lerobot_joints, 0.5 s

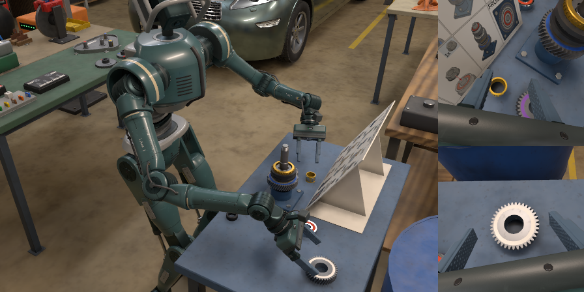R joints 41 28 -29 67 -136 49 -6, 688 -280 868, 70 20 -68, 27 -96 0, 106. L joints 34 37 -37 96 -106 65 -37, 516 120 887, 27 -65 -71, -92 -38 0, 53. Torso joints 416. Base. Camera 894 -1123 1756, -43 72 -54, 86 51 -1
{"right_j1.pos": 41.0, "right_j2.pos": 28.5, "right_j3.pos": -28.6, "right_j4.pos": 66.5, "right_j5.pos": -136.4, "right_j6.pos": 49.2, "right_j7.pos": -6.0, "right_grip.pos": 97, "left_j1.pos": 33.5, "left_j2.pos": 37.2, "left_j3.pos": -37.2, "left_j4.pos": 95.8, "left_j5.pos": -105.5, "left_j6.pos": 64.6, "left_j7.pos": -37.3, "left_grip.pos": 48, "t1.pos": 415.7, "forward.pos": 0.0, "left.pos": 0.0, "turn_left.pos": 0.0}

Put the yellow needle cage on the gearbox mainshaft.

{"right_j1.pos": 41.0, "right_j2.pos": 28.5, "right_j3.pos": -28.6, "right_j4.pos": 66.5, "right_j5.pos": -136.4, "right_j6.pos": 49.2, "right_j7.pos": -6.0, "right_grip.pos": 97, "left_j1.pos": 32.8, "left_j2.pos": 37.4, "left_j3.pos": -36.2, "left_j4.pos": 90.9, "left_j5.pos": -102.9, "left_j6.pos": 63.9, "left_j7.pos": -44.1, "left_grip.pos": 48, "t1.pos": 415.7, "forward.pos": 0.0, "left.pos": 0.1, "turn_left.pos": 0.0}
